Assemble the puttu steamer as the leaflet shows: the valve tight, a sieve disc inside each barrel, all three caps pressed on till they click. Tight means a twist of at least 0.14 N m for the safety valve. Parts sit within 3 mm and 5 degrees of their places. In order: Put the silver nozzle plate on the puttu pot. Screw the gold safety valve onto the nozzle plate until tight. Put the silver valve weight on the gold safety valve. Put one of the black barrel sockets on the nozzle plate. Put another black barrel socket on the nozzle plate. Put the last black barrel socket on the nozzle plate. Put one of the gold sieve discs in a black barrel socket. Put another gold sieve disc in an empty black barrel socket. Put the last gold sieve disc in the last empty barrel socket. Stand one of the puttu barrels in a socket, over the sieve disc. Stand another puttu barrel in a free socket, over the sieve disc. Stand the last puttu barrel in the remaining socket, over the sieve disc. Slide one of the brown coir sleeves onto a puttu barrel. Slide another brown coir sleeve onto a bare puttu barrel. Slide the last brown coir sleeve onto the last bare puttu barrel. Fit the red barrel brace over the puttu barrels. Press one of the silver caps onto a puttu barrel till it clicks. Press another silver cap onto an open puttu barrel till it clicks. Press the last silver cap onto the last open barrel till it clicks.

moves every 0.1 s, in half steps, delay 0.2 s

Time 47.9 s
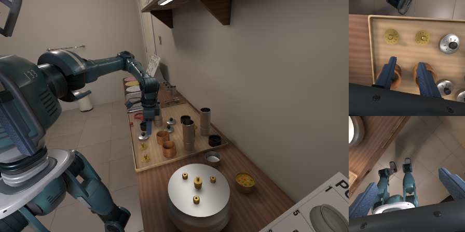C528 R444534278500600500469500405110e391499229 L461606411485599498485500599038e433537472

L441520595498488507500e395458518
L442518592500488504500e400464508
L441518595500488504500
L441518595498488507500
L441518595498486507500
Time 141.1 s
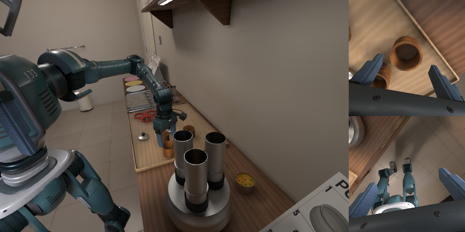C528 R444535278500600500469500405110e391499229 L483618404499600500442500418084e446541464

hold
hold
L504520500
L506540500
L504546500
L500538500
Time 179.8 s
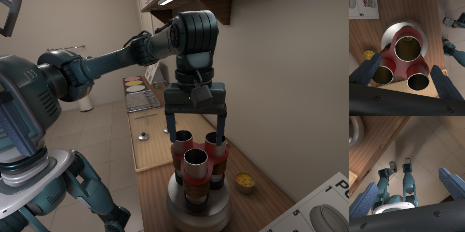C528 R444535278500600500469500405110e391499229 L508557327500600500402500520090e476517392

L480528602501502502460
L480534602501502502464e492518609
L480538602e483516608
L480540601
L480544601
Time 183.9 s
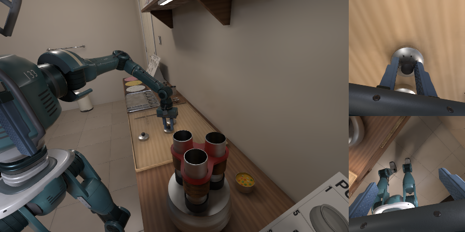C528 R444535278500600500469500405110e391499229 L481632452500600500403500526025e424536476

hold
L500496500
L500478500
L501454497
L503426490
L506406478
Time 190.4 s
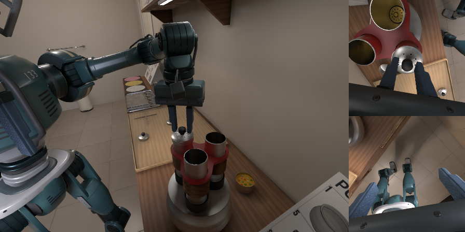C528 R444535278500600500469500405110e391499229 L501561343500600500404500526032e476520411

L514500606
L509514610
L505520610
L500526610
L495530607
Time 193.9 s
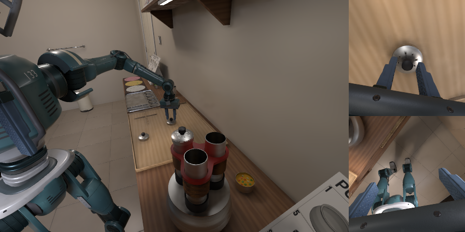C528 R444535278500600500469500405110e391499229 L484630475500600500403500526036e421535477

L500500500
hold
L500500500500500500464
hold
hold
hold
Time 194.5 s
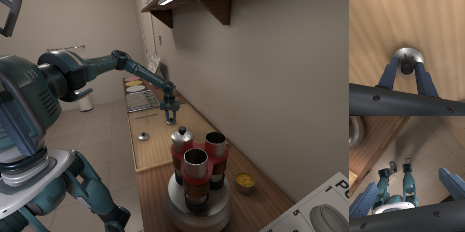C528 R444535278500600500469500405110e391499229 L484632475500600500403500526028e422536476

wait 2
L502498499
L503480497
L504460488
L510444461
L518438432
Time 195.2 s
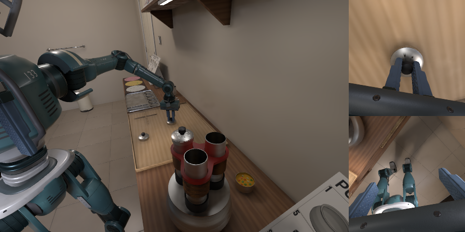C528 R444535278500600500469500405110e391499229 L484630474500600500403500526019e421536477

L522436416
L523436411
L523436411
L523438411
L523440411
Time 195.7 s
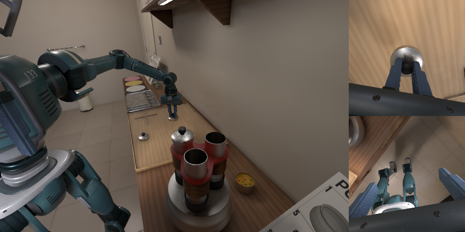C528 R444535278500600500469500405110e391499229 L489614457500600500403500526019e422535477

L525440411
L524440409500500500500
Re500500500 L522442409e557490471
L524442409e562484467
L526440408e564482460
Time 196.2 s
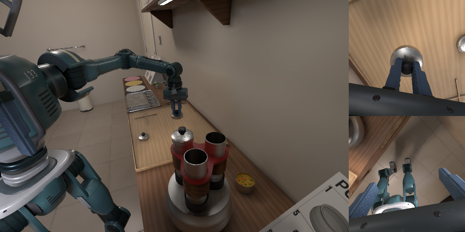C528 R444535278500600500469500405110e391499229 L496597433500600500403500526019e433535472

L523444407e564482455
L524446409
L524446409
L523446407
L525448406
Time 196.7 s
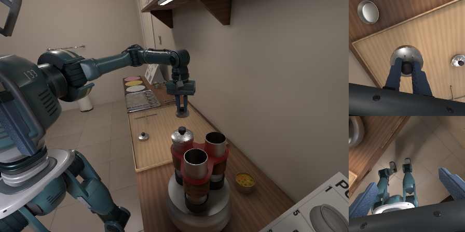C528 R444534278500600500469500405110e391499229 L503582408500600500403500526019e451530461

L526450403
L524452404e548466421
L525452402
L525454400
L525460400
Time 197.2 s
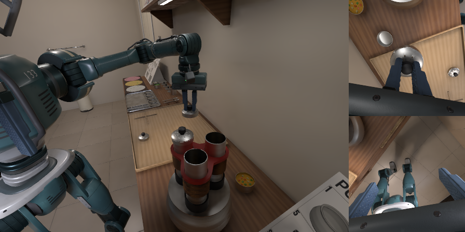C528 R444535278500600500469500405110e391499229 L510568383499600500403499526019e466524442

L527464399501500497500
L527466399
L526472397499500498500
L525478402
L519488419e497486406
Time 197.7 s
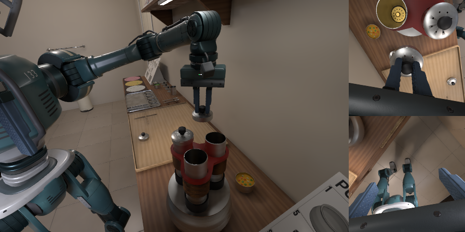C528 R444535278500600500469500405110e391499229 L517557356499600501403499526019e475517415

L514494443
L509498473
hold
hold
hold
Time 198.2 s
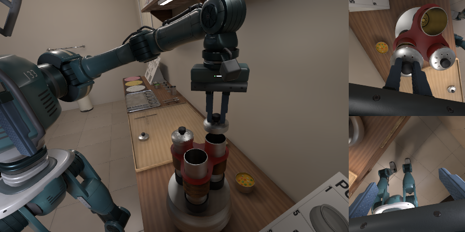C528 R444535278500600500469500405110e391499229 L522554338500600500403500526019e475515393

L501514502
L501530502
L501538502
L501538502498500501500
L500534500
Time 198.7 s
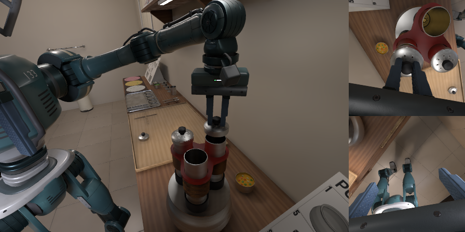C528 R444535278500600500469500405110e391499229 L522557338500600500403500526019e476516394

L499526498
L500524500
L500522500
L500526500
L502534499
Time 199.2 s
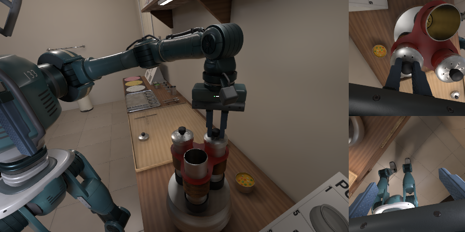C528 R444534278500600500469500405110e391499229 L522565338500600499403500526019e477521396

hold
hold
hold
L502516499
L502502499
L500496500
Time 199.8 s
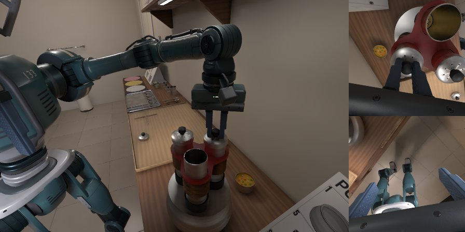C528 R444534278500600500469500405110e391499229 L522565338500600499403501526019e477521396

L500492500
hold
hold
L500496500
hold
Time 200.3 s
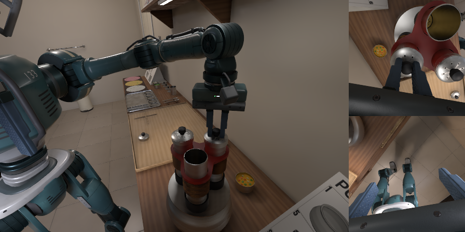C528 R444534278500600500469500405110e391499229 L522565338500600499403500526019e477521396

hold
L500502500e498494501
L500508500500500500511
L498506501
hold
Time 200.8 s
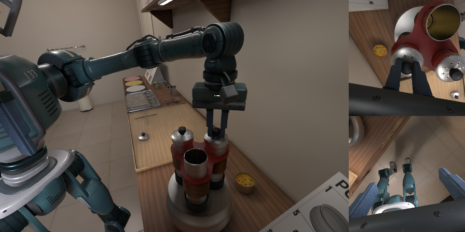C528 R444535278500600500469500405110e391499229 L522565338500600499403500526019e476520396

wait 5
L500504500
hold
hold
L500486500
L499464503
L492434512
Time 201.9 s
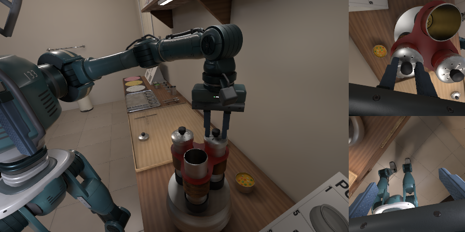C528 R444535278500600500469500405110e391499229 L522565338500600499403500526030e476520396

L479426528500500500506
L462462552498500501500
L449510572e497504607
L446540580496500501500e494520614
L443550579e487528608
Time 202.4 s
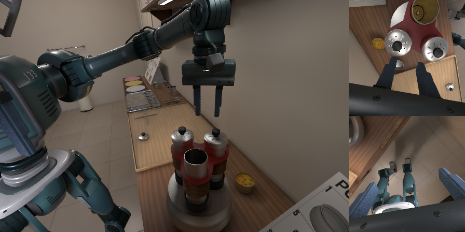C528 R444535278500600500469500405110e391499229 L516553346500600498403500526036e476515404

L442554575497500503500e480532601
L443554574e470526598
L444554576497500503500
L444554576
L444554576496500501500
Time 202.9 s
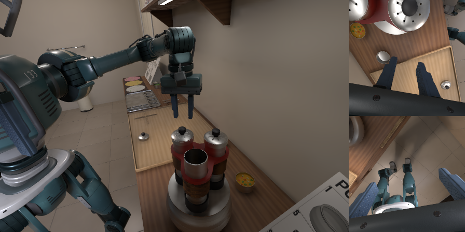C528 R444535278500600500469500405110e391499229 L501566366499600496403500526036e471521432

L444552576
L443552574497500503500
L445552573
L444552576499500503500
L444552576498500501500
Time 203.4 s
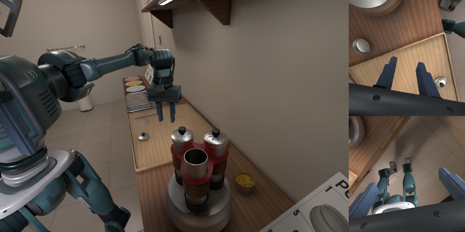C528 R444534278500600500469500405110e391499229 L485581386498600493403500526036e457530455

L445552573496500501500
L443552574
L445552573498502501500
L444552576496502501500
L444552576
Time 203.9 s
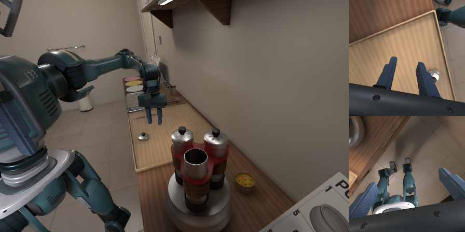C528 R444535278500600500469500405110e391499229 L470595406498600491403500526036e434535472

L445550573496500501500e399496523
L445552573e397496517
L445552573498500501500
L447554573499500503500
L451556567499498503500
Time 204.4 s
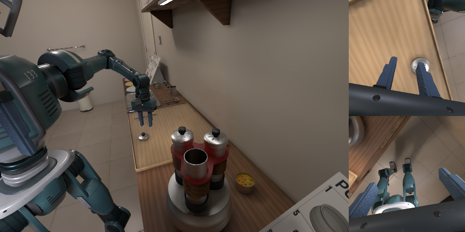C528 R444534278500600500469500405110e391499229 L455609426497599488404501527036e405534479

L468550543498500501500
L485542521e489504500
L495526509500500500500e504504500
Le502504499
hold
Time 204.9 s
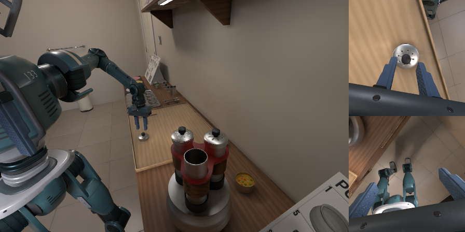C528 R444535278500600500469500405110e391499229 L446622438496599486404500527036e392531479

hold
hold
hold
L502498499
hold
hold
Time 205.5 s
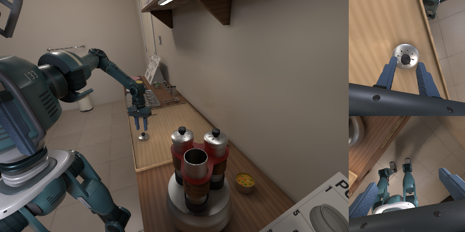C528 R444534278500600500469500405110e391499229 L446622438496599486404500526036e392532479

hold
L499520498
L501540497
L501546497
L500540500
L500522500
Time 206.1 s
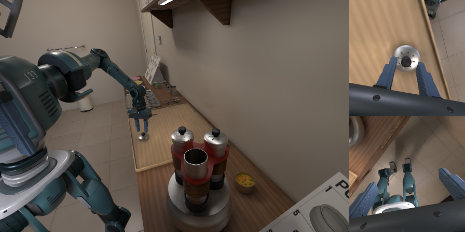C528 R444535278500600500469500405110e391499229 L446626438496599486403500526036e395532479

L500506500
hold
hold
L500500500500500500464
hold
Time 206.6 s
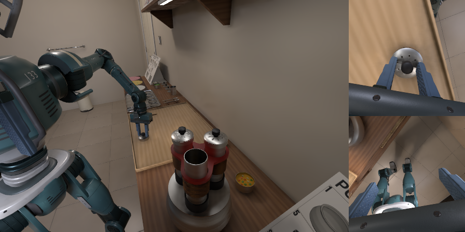C528 R444535278500600500469500405110e391499229 L446631438496599487403500526036e399533480

hold
hold
hold
hold
L502490499
L503470497
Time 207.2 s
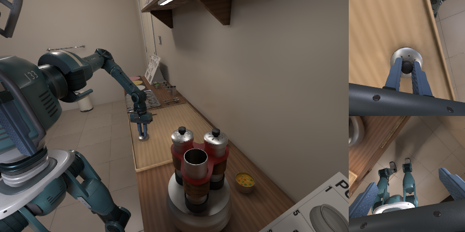C528 R444535278500600500469500405110e391499229 L446631438496599487403500526019e399533480

L509446484e478498500
L519426460e493506498
L529416443e516512498
L532416435
L535416432500500500500
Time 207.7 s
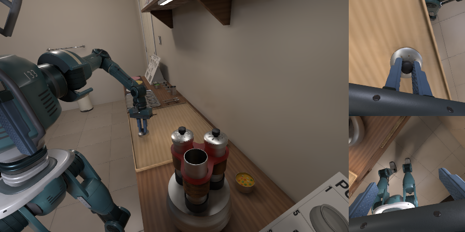C528 R444534278500600500469500405110e391499229 L449621433497599486403500526019e396532479

L534418433
L535420430
L536420428
L538424427
L540426426500500500500
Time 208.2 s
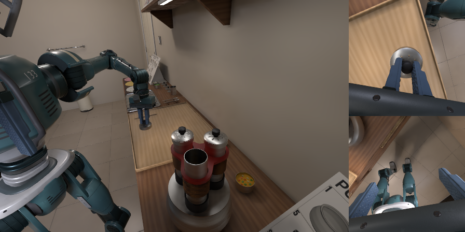C528 R444535278500600500469500405110e391499229 L458598416497599487403500526019e411535479

L539428424
L541430424
L542432421e597472440
L541436419e588460435
L542438417e583464428
